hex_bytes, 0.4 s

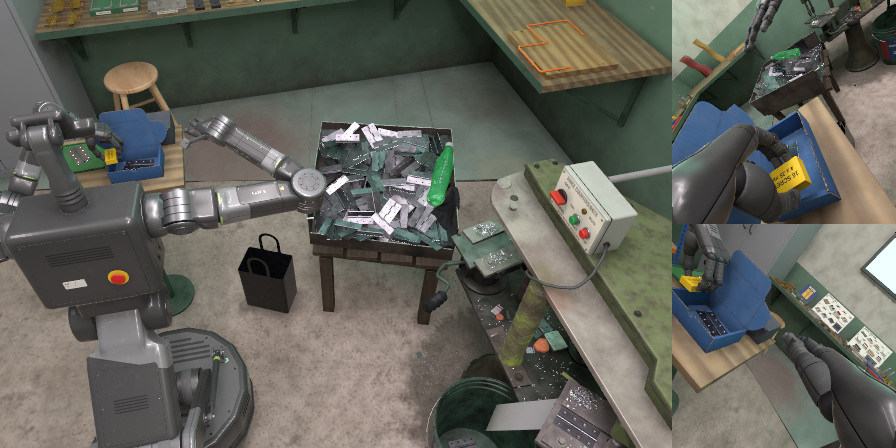R -430 1050 1272, -14 97 22, -50 -26 83, 29, tips 56 104 74, 27 143 97, 5 153 102, -17 142 102, -40 122 85. L -769 1100 1304, 6 100 1, -95 6 -32, 31, tips 15 -25 124, 24 -71 125, 6 -71 125, -10 -43 56, -22 -42 51. Base. Camera 2017, -2 74 67, 100 2 0

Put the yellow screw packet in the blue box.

7FD7FD7FF800800800B0280080080080080080080080080080080080080080080084056591C802805931D46800800800800800800800800800800800800800800800800800800
